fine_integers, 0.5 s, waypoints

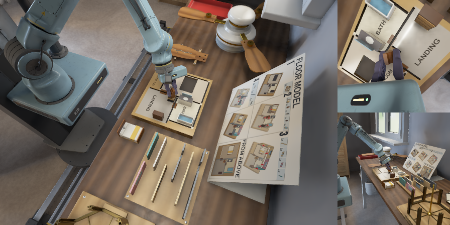R 541 125 78, 39 -39 -83, -71 -70 -1, 15. Base. Camera 694 -287 688, -18 47 -87, 93 36 0
54148,12489,7786,25989,-10912,7852,1550,0,0,0

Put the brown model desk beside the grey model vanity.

53961,12416,6986,26009,-10914,7853,1036,4,23,2
